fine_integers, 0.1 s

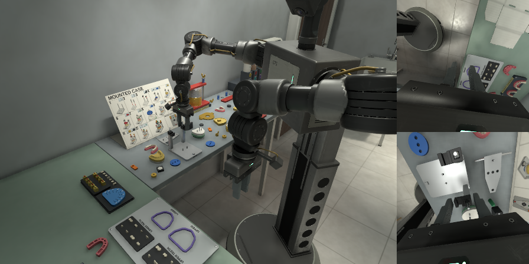R 483 -291 119, 0 -1 -100, 54 -84 1, 48. L 431 369 251, 0 0 -100, 84 54 0, 28. Base. Camera 669 870 755, -19 -85 -50, -97 22 0
48283,-29132,11871,30111,8747,10,4802,43074,36923,25128,-15012,-27565,-11,2835,0,0,0

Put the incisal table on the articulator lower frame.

49543,-27498,15394,30290,8374,-42,4802,43047,36929,25156,-15013,-27567,-11,2835,3,0,-1
